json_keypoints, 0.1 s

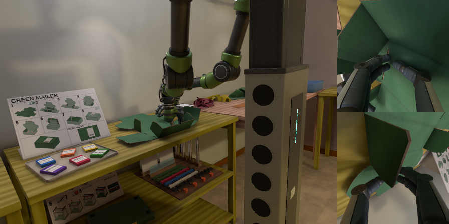R 658 -178 57, 47 61 -64, -28 79 55, 13, tips 0 -16 145, 12 14 146, -12 14 146. L 462 -153 20, 4 -62 -78, -6 78 -62, 3, tips 0 8 143, 12 -12 147, -12 -12 147. Base. Camera -368 765 373, 69 -69 -21, -72 -69 -7
{"right": {"points": [601.9, -250.7, 134.5, 663.0, -191.1, 48.5, 653.8, -164.9, 66.5], "thumb": [0.0, -15.9, 145.0], "index": [11.5, 14.2, 146.3], "middle": [-11.5, 14.4, 146.2]}, "left": {"points": [457.4, -78.0, 113.3, 461.1, -143.9, 12.4, 462.5, -161.6, 26.6], "thumb": [0.0, 7.8, 143.0], "index": [11.5, -12.0, 146.6], "middle": [-11.5, -12.1, 146.7]}, "base": [0.0, 0.0, 0.000]}

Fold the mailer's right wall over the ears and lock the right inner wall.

{"right": {"points": [589.8, -252.2, 142.7, 645.7, -190.1, 54.9, 637.4, -164.0, 74.5], "thumb": [0.0, -16.1, 145.1], "index": [11.5, 14.1, 146.3], "middle": [-11.5, 14.8, 146.4]}, "left": {"points": [457.0, -78.3, 108.5, 460.6, -141.9, 5.9, 462.2, -163.9, 23.4], "thumb": [0.0, 14.3, 146.0], "index": [11.5, -11.5, 146.9], "middle": [-11.5, -12.0, 146.7]}, "base": [0.2, 0.1, 0.000]}
